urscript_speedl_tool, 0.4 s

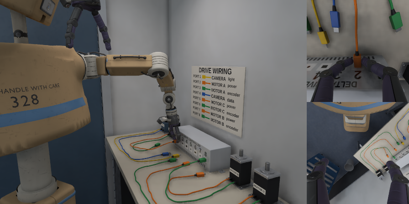R -171 -51 616, 5 100 -3, 46 0 89, 126, tips 0 -74 146, 0 74 147. L 114 422 1124, 15 99 2, -34 3 94, 17, tips 0 16 145, 0 -18 146. Base. Camera 1329, 0 18 98, 100 2 0

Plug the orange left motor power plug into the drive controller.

speedl(in_tool([0.000, -0.001, 0.000, 0.00, 0.00, 0.00]), a=5) # right
rq_move(0) # right
set_thumb([0.000, 0.000, 0.000]) # right
set_index([0.000, 0.000, 0.000]) # right
speedl(in_tool([0.047, -0.076, -0.061, -0.03, -0.03, 0.07]), a=5) # left
rq_move(221) # left
set_thumb([0.000, 0.005, 0.001]) # left
set_index([0.000, 0.000, 0.000]) # left
set_base([0.000, 0.000, 0.000])
